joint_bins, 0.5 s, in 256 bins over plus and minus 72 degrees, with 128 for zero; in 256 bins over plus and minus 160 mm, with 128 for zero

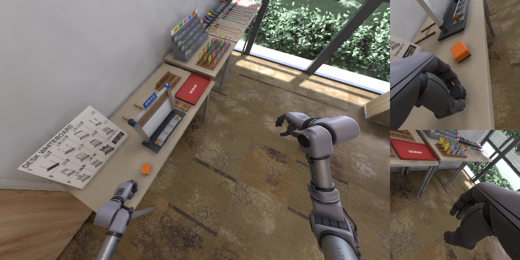R joints 14 39 121 36 -92 19, 501 -400 347, 0 0 -100, 100 0 0, 33, tips 15 23 124, 23 70 125, 5 71 125, -11 40 66, -27 37 59. L joints -40 21 111 6 -34 16, 256 363 32, 0 0 -100, -100 -3 0, 26, tips 15 -27 124, 22 -68 125, 5 -67 125, -11 -40 60, -27 -38 55. Torso joints 532. Base. Head 0 63. Camera 223 0 885, 45 0 -89, 0 -100 0

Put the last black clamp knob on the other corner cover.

128 128 128 128 128 128 88 128 128 128 128 128 128 128 128 128 128 128 128 128 128 128 125 132 135 127 124 133 29 128 128 128 128 128 128 128 128 129 128 126 125 128 127 125 128 128 128 128 128 128
